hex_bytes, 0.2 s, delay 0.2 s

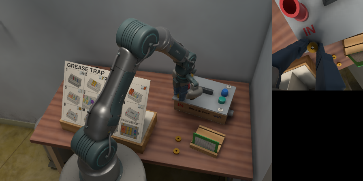R 160 1059 965, 0 100 1, 43 1 -90, 27. Base. Camera 1197, -4 72 69, 100 6 0

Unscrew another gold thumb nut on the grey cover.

79F7E98027FE7F2D70878800800800
